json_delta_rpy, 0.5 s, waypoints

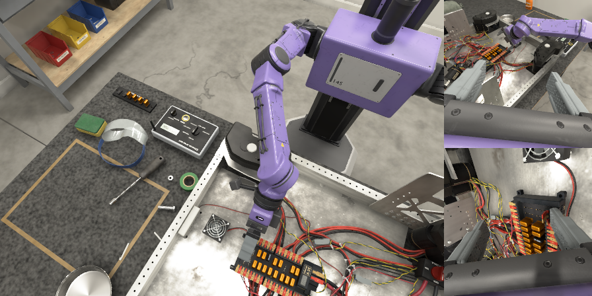R 786 -92 124, 69 5 -72, -72 -6 -69, 94. L 415 192 408, 61 -67 -41, -77 -61 -15, 94. Camera 905 -90 845, -40 -25 -88, -49 87 -2

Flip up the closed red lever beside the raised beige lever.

{"right": {"position": {"x": 3.1, "y": 0.6, "z": 3.0}, "rotation": {"roll": 0.1, "pitch": -0.2, "yaw": 0.0}}, "left": {"position": {"x": 0.5, "y": -0.3, "z": -0.4}}}
